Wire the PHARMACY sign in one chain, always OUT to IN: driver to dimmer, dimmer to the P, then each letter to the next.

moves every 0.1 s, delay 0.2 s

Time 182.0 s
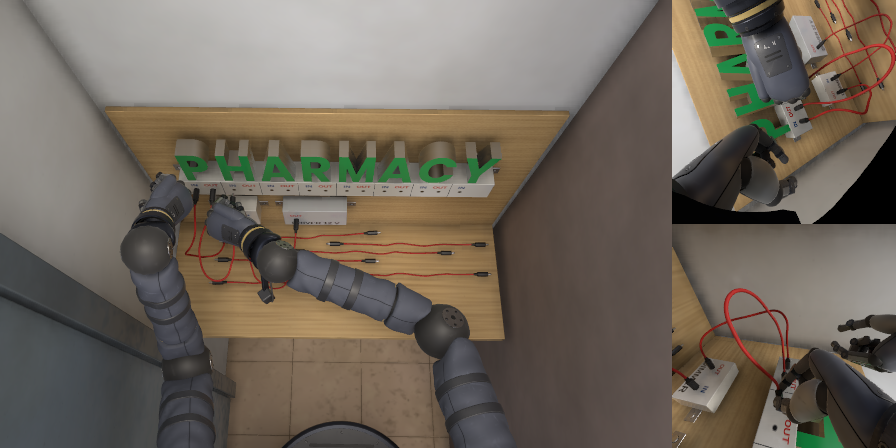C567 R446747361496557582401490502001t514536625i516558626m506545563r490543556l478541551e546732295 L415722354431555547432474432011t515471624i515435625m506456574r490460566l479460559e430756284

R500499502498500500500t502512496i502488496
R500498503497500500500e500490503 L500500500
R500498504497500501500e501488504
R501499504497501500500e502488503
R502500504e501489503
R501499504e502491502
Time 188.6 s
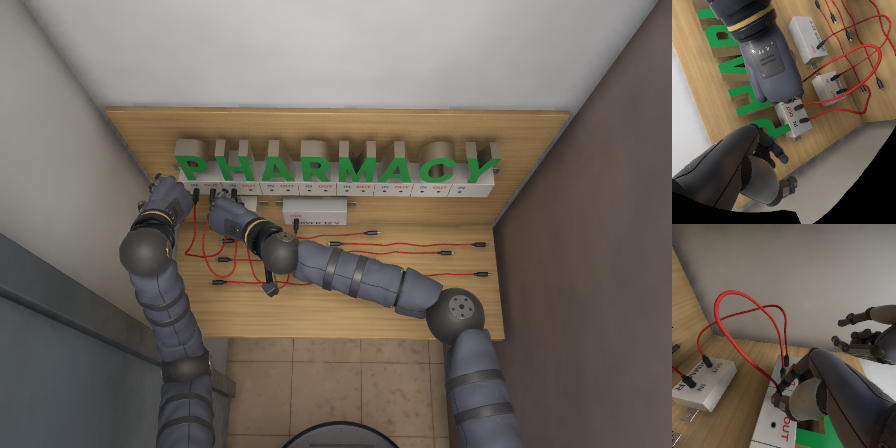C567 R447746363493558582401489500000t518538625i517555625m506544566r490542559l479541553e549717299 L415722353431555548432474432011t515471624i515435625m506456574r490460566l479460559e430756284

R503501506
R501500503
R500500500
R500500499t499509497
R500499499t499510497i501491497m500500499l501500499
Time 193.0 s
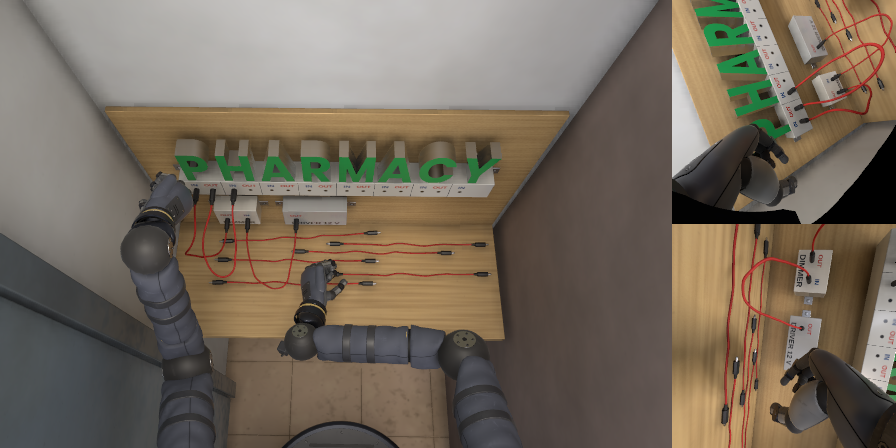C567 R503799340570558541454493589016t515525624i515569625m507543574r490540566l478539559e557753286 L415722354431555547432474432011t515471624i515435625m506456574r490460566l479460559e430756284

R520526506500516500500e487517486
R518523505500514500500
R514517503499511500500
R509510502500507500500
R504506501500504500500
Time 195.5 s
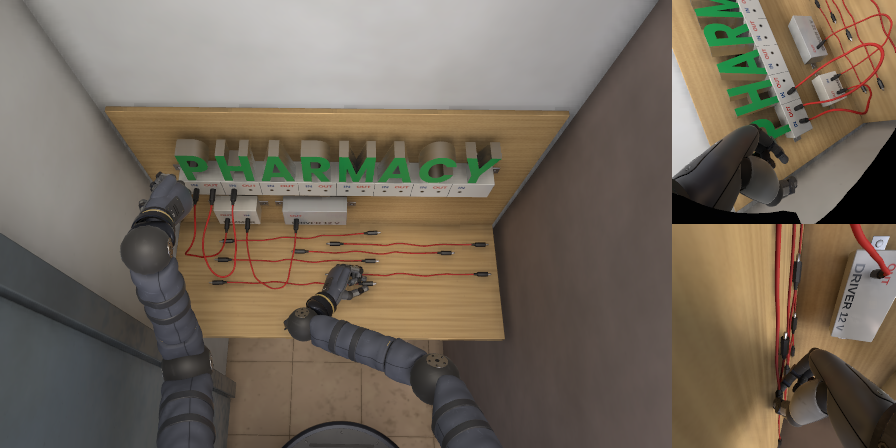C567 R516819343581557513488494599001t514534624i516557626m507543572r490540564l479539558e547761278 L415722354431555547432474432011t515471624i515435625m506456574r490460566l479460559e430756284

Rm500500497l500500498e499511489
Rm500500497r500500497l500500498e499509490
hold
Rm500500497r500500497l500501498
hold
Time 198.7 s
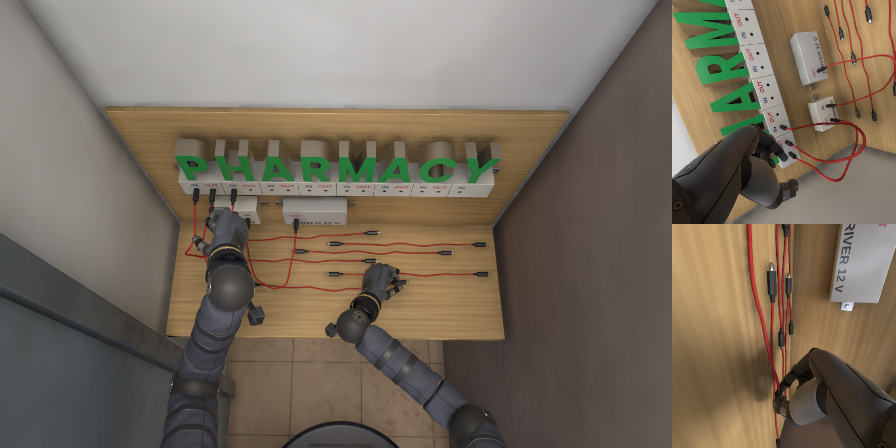C567 R537815342574564519476498597002t514534624i517556626m507545563r490543556l478542551e565781254 L438735343425554538445480419016t515475624i515432625m506456574r490460566l479460559e432766275

R500500500
Re498501497
hold
hold
R506498499500498501500 L507503496500498500500
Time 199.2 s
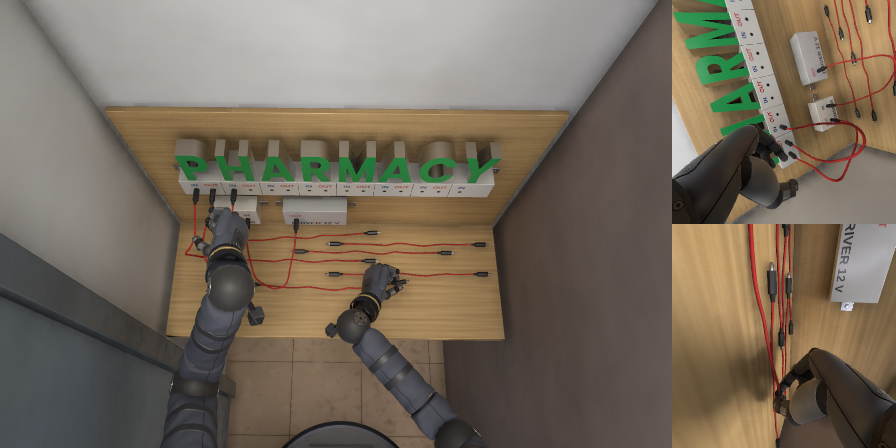C567 R537815342575564519476498597002t514534624i516556626m507545563r490543556l478542551e560783249 L438735343425554538445480419016t515475624i515432625m506456574r490460566l479460559e432766275

R514496499500497502500 L515506493501497500500
R522497499500496502500 L524509490501496499500
R527497500499495503500 L529511487501495499500
R530498499498494503500e536497495 L531513486502495500500
R529497499498494503500e537495496 L530512486502496500500
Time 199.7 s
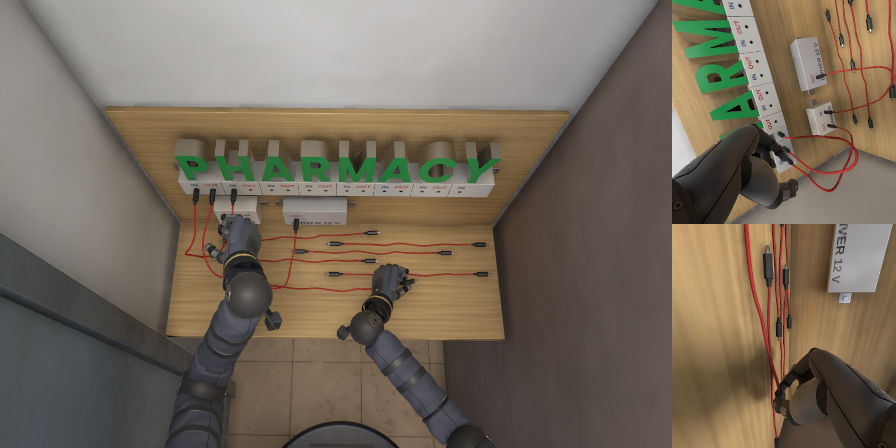C567 R545814342571566524470498596002t514534624i516556626m507545563r490543556l478542551e569784246 L447738339423554534449481416016t515475624i515432625m506456574r490460566l479460559e437768274

R523498500498496503500 L525510489501497499500
R515499500499497502500 L517507493501497499500
R507499500 L507503497
L502501499
hold
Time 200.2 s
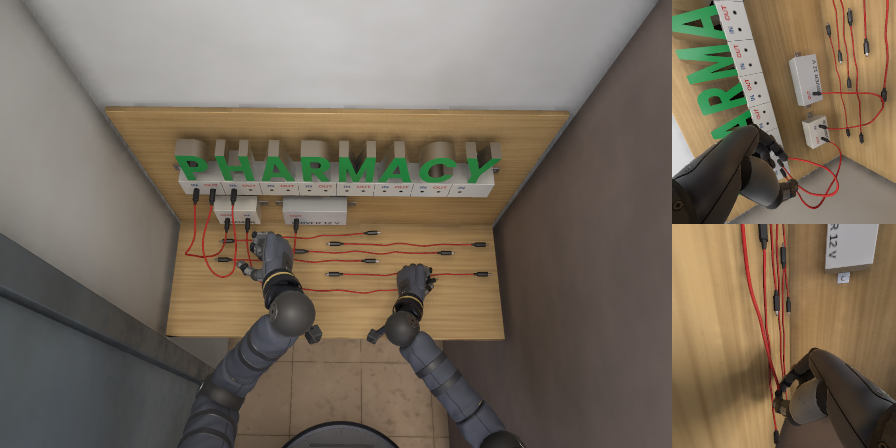C567 R555813342566570527463499593002t514534624i516556626m507545563r490543556l478542551e582782244 L458743334422554531454484413016t515475624i515432625m506456574r490460566l479460559e444771271

hold
hold
hold
Re490504494
Re480508487
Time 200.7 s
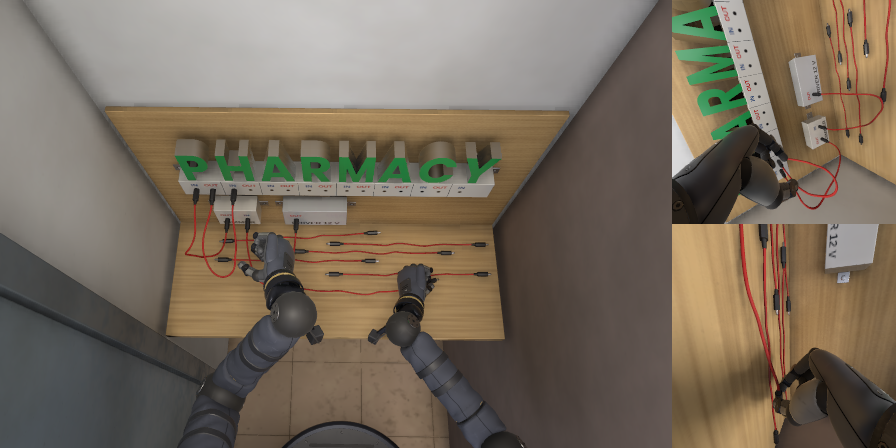C567 R555813342567570527464499593002t514534624i516556626m507545563r490543556l478542551e582782244 L458743334422554531454484413016t515475624i515432625m506456574r490460566l479460559e444771271

Re475510485
R500500499500500500500e474509485
Re481506490
hold
hold
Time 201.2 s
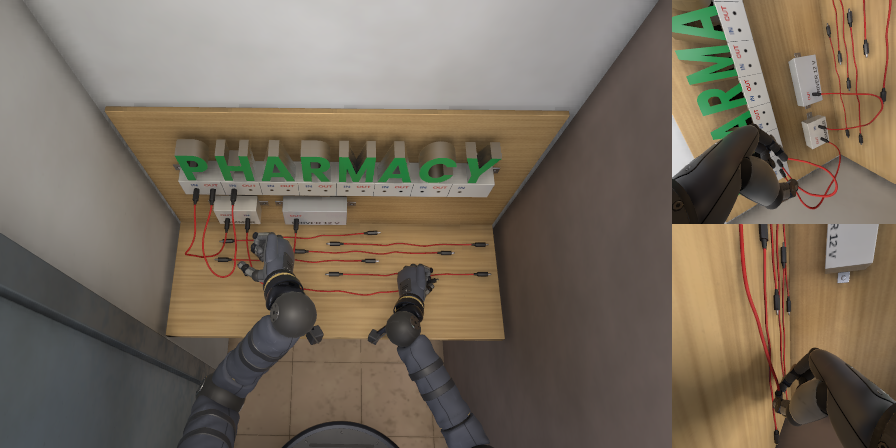C567 R555813342566570527464499593002t514534624i516556626m507545563r490543556l478542551e571786237 L458743334422554531454484413016t515475624i515432625m506456574r490460566l479460559e444771271

R505499501500499500500 L507503497500499500500
R511498501499498501500e516497502 L514506494500498500500
R518498500499497502500e523496500 L522510491501497500500
R522498499499497502500e524495497 L528515490502496499500
R522498499498497502500e522496496 L531527492503494499500
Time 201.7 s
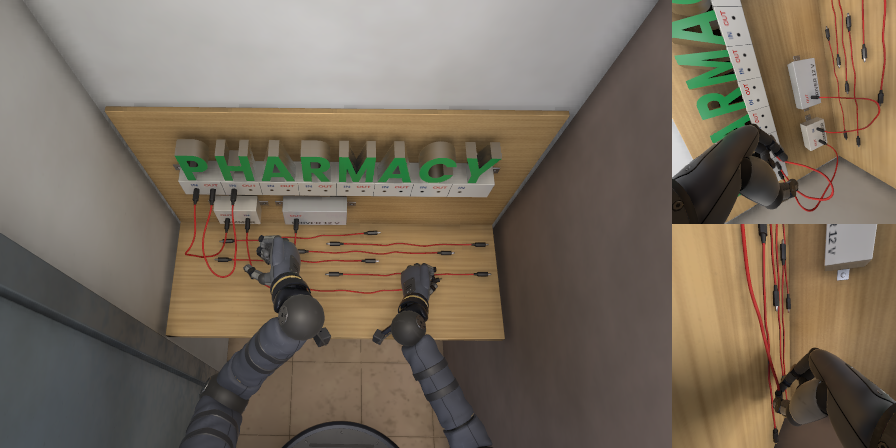C567 R559813342565571528461499592002t514534624i516556626m507545563r490543556l478542551e576785237 L463745332421554529456485411016t515475624i515432625m506456574r490460566l479460559e447772270

R518498499499497502500 L530538496504492499500
R509499500499498501500 L524546502504491498500
L517550506504491498500
R500500500 L511552509504491498500e503509484
L508552511505491498500e500505491
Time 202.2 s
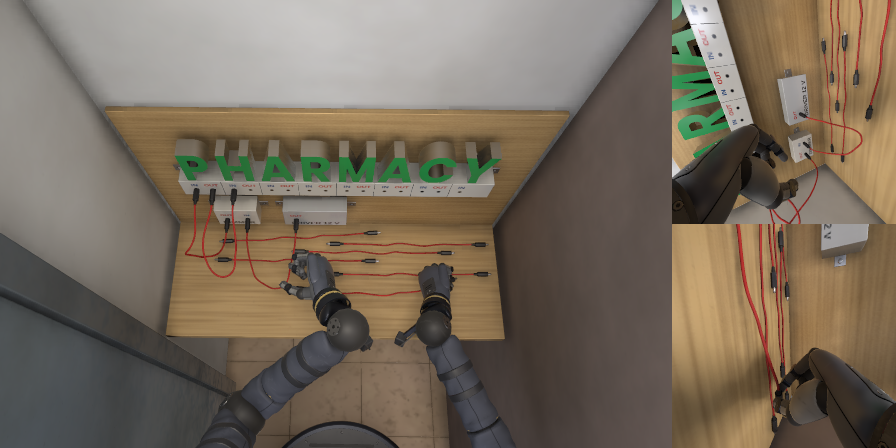C567 R567812342562573529457500590002t514534624i516556626m507545563r490543556l478542551e584784236 L477766330419554521470492405016t515475624i515432625m506456574r490460566l479460559e454778261

L506552513505491498500e498501497
L504552514504492498500e500500500
L502551515504492498500e499497506
L501551515505492498500e500494511
L499546514504493498500e501491515
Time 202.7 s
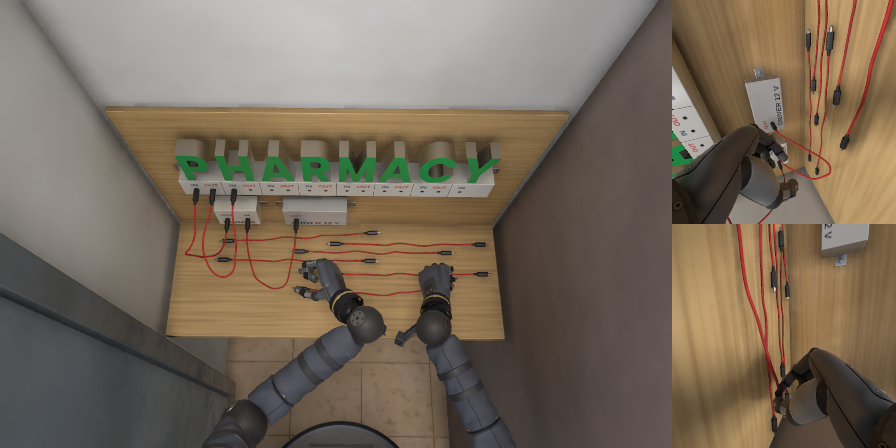C567 R567812342562573529457500591002t514534624i516556626m507545563r490543556l478542551e584784236 L480795337418555512486500401016t515475624i515432625m506456574r490460566l479460559e454779260

L499539512503494498500e503490516
L499528509503495498500e504490514
L499519506502497499500e503492511
L499510503501498499500e501496506
hold
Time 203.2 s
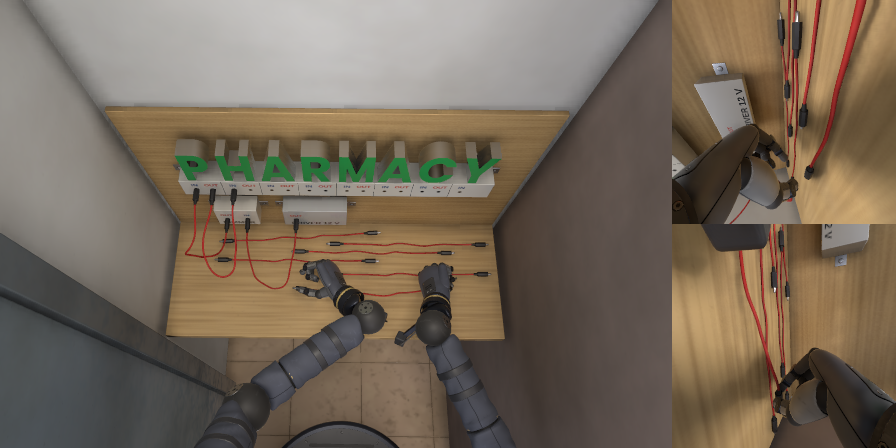C567 R567812342562573529457500591002t514534624i516556626m507545563r490543556l478542551e584784236 L480814343418557506497506400016t515475624i515432625m506456574r490460566l479460559e456774267

hold
L500499500
hold
Re489504495
Re477508491
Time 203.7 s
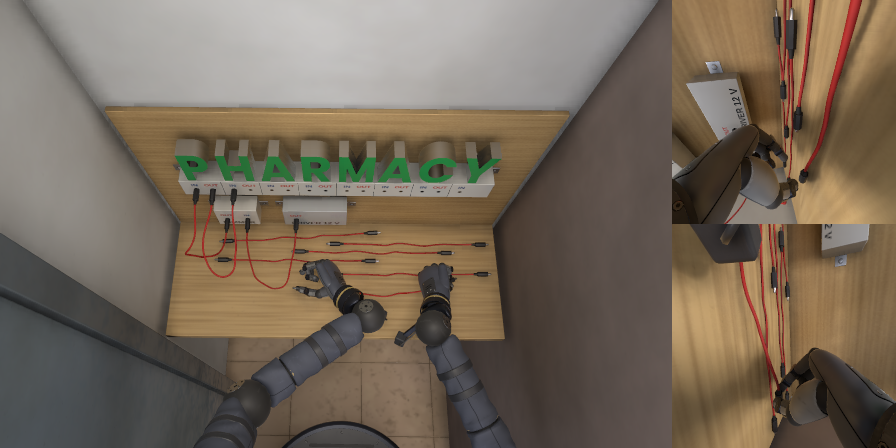C567 R567812342562573529457500591002t514534624i516556626m507545563r490543556l478542551e584784236 L480815343418557505498506400016t515475624i515432625m506456574r490460566l479460559e456774267

Re471509489
Re470507490
Re478504493
hold
hold
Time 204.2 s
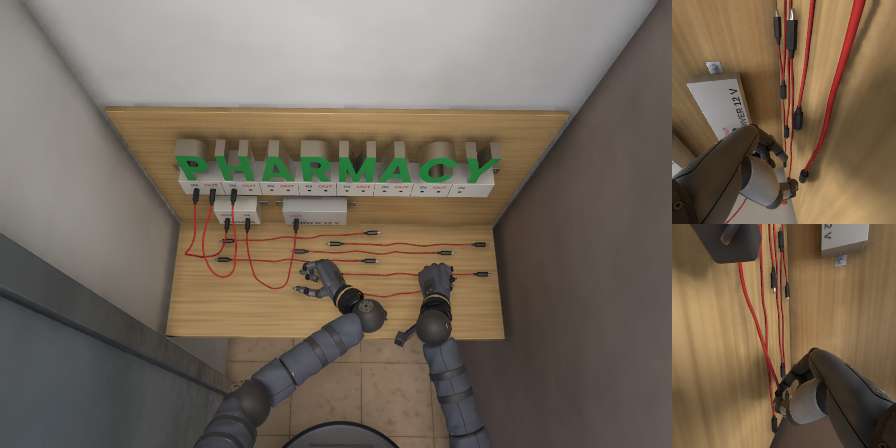C567 R566812342562573529457500590002t514534624i516556626m507545563r490543556l478542551e570787232 L480815343418557505498506400016t515475624i515432625m506456574r490460566l479460559e456774267

hold
hold
L500499499500501500500
L502495496500503500500
L503492493500504500500
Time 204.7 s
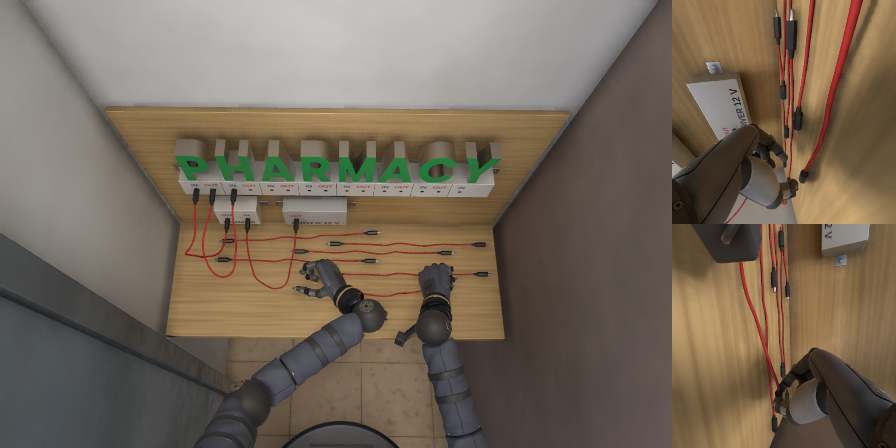C567 R567812342562573529457500591002t514534624i516556626m507545563r490543556l478542551e570787231 L480815343418557506497506400016t515475624i515432625m506456574r490460566l479460559e456774267

L502499492500504500500
L500508492500503500500
L500508495
L500502498
hold
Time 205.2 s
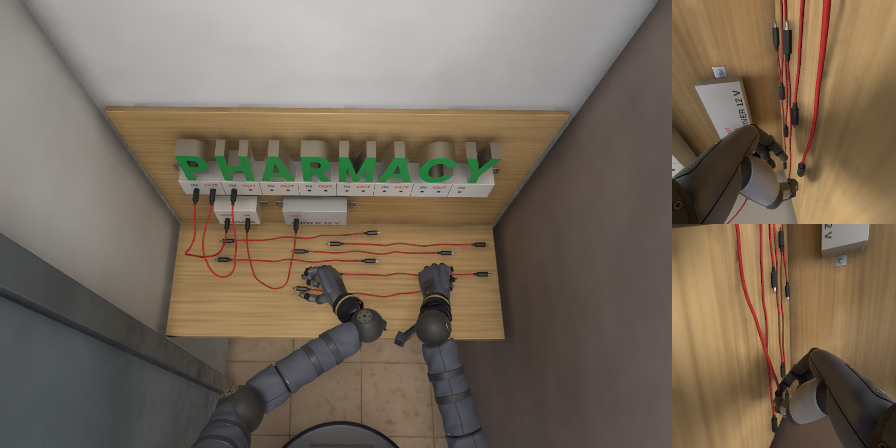C567 R567812342562573529457500591002t514534624i516556626m507545563r490543556l478542551e570787231 L481815340419557511491506401016t515475624i515432625m506456574r490460566l479460559e453776265

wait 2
L500500500
L500504500t500495500i500503500
L501509499
L501512498t500495500i500503500
L501511499t500496500i500504500
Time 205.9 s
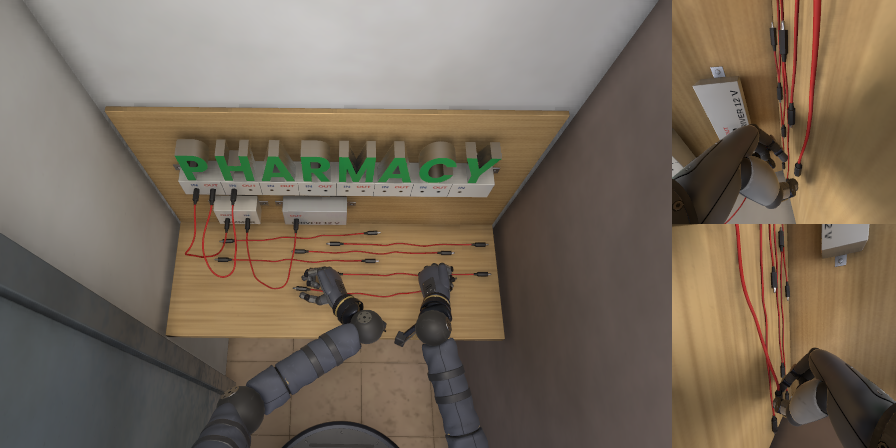C567 R567812342562573529458500591002t514534624i516556626m507545563r490543556l478542551e570787231 L481817339419557510491506401012t515472624i516433625m506456574r490460566l479460559e453776264

L500507500t500496500
L499503500t501496500i500504500
Lt502495500i500504500
Lt502495500i500504500
Lt502495500i500505500
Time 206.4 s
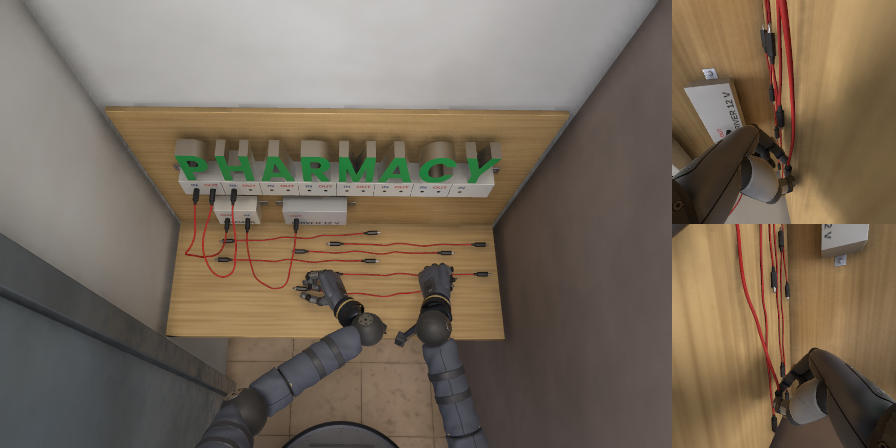C567 R567812342562573529458500591002t514534624i516556626m507545563r490543556l478542551e570787231 L481820339419557511491506401006t513468624i515438625m506456574r490460566l479460559e454776264

Lt502494500i500505500
Lt502494500i501506500
Lt502498499i500503499
Lt502494498i501508498m500500499r500500499
Lt503489496i502512495m500500497r500500497l500500497
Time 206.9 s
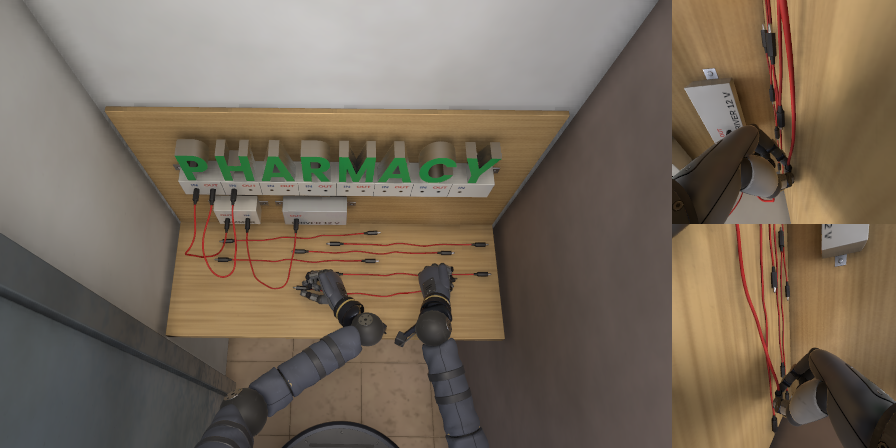C567 R567812342562573529458500591002t514534624i516556626m507545563r490543556l478542551e570787231 L481820339419557511491506401001t513464625i515440627m506456574r490460566l479460559e454776264

Lt503486495i503515494
Lm500500497r500500497
R498498500500498500500 L500497497t503483494i503518493m500500497r500500497l501500498
R493495499500496500500e507499500 L503489494t503483494i503519493m500500497l501499498
R488491498500494500500e514498502 L503478489499502501500t502485495i502516494m500500497r500500497l501499498
